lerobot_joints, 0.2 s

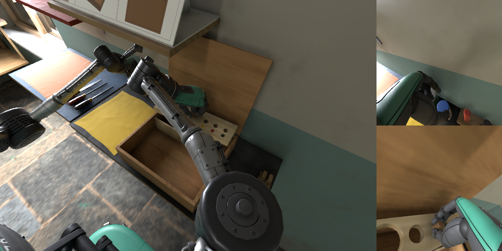R joints 97 12 -89 81 43 -103 100, 602 -28 143, 13 -11 -98, 79 -59 17, 7, tips 15 34 124, 24 54 125, 7 57 126, -10 43 56, -22 41 51. L joints 50 30 -24 84 12 -80 73, 682 299 85, 32 -22 -92, -64 -77 -4, 26, tips 15 -18 125, 15 -75 125, 6 -44 75, -10 -40 66, -21 -39 59. Torso joints 238. Base. Camera 262 -227 566, 52 34 -78, 57 -82 3
{"right_j1.pos": 97.1, "right_j2.pos": 11.7, "right_j3.pos": -89.1, "right_j4.pos": 80.8, "right_j5.pos": 43.5, "right_j6.pos": -102.7, "right_j7.pos": 100.2, "right_grip.pos": 7, "right_thumb_x.pos": 14.6, "right_thumb_y.pos": 34.1, "right_thumb_z.pos": 123.7, "right_index_x.pos": 24.3, "right_index_y.pos": 54.0, "right_index_z.pos": 125.5, "right_middle_x.pos": 6.8, "right_middle_y.pos": 57.5, "right_middle_z.pos": 125.9, "right_ring_x.pos": -9.9, "right_ring_y.pos": 43.1, "right_ring_z.pos": 55.9, "right_little_x.pos": -21.6, "right_little_y.pos": 41.5, "right_little_z.pos": 51.3, "left_j1.pos": 50.1, "left_j2.pos": 29.6, "left_j3.pos": -24.0, "left_j4.pos": 84.4, "left_j5.pos": 12.1, "left_j6.pos": -79.5, "left_j7.pos": 73.3, "left_grip.pos": 27, "left_thumb_x.pos": 15.3, "left_thumb_y.pos": -18.1, "left_thumb_z.pos": 124.5, "left_index_x.pos": 15.3, "left_index_y.pos": -75.3, "left_index_z.pos": 125.5, "left_middle_x.pos": 6.3, "left_middle_y.pos": -43.5, "left_middle_z.pos": 74.6, "left_ring_x.pos": -9.9, "left_ring_y.pos": -40.1, "left_ring_z.pos": 66.0, "left_little_x.pos": -21.4, "left_little_y.pos": -38.7, "left_little_z.pos": 59.1, "t1.pos": 237.6, "forward.pos": 0.0, "left.pos": 0.0, "turn_left.pos": 0.0}

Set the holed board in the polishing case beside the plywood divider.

{"right_j1.pos": 95.9, "right_j2.pos": 12.2, "right_j3.pos": -87.9, "right_j4.pos": 80.6, "right_j5.pos": 44.3, "right_j6.pos": -102.4, "right_j7.pos": 101.6, "right_grip.pos": 0, "right_thumb_x.pos": 14.7, "right_thumb_y.pos": 49.8, "right_thumb_z.pos": 117.9, "right_index_x.pos": 22.5, "right_index_y.pos": 49.5, "right_index_z.pos": 123.7, "right_middle_x.pos": 5.8, "right_middle_y.pos": 46.2, "right_middle_z.pos": 120.3, "right_ring_x.pos": -10.0, "right_ring_y.pos": 43.4, "right_ring_z.pos": 55.6, "right_little_x.pos": -21.2, "right_little_y.pos": 41.5, "right_little_z.pos": 51.3, "left_j1.pos": 50.0, "left_j2.pos": 29.6, "left_j3.pos": -24.0, "left_j4.pos": 84.4, "left_j5.pos": 12.1, "left_j6.pos": -79.5, "left_j7.pos": 73.3, "left_grip.pos": 27, "left_thumb_x.pos": 15.1, "left_thumb_y.pos": -18.3, "left_thumb_z.pos": 124.5, "left_index_x.pos": 15.3, "left_index_y.pos": -74.8, "left_index_z.pos": 125.6, "left_middle_x.pos": 6.1, "left_middle_y.pos": -43.9, "left_middle_z.pos": 74.0, "left_ring_x.pos": -9.9, "left_ring_y.pos": -40.2, "left_ring_z.pos": 65.9, "left_little_x.pos": -21.2, "left_little_y.pos": -38.8, "left_little_z.pos": 59.7, "t1.pos": 237.7, "forward.pos": 0.0, "left.pos": -0.2, "turn_left.pos": 0.0}
